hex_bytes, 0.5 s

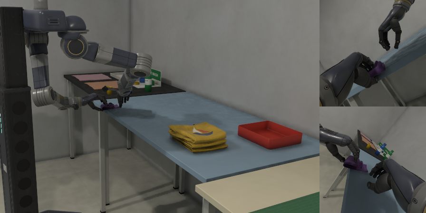R -215 515 2042, -6 91 42, -13 -42 90, 20, tips 15 29 124, 21 64 125, 4 65 125, -13 65 122, -28 67 109. L -323 552 2104, 71 61 35, -55 79 -28, 24, tips 15 -27 124, 21 -65 126, 4 -66 126, -12 -66 121, -28 -66 109. Base. Camera 564, 1 25 97, 100 -2 0

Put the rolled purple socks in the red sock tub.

800800800800800800C9980080080080080080080080080080080080080080080080679C7E8782800800FFF8027A780980186980680086480480084D8007FD861801800800800
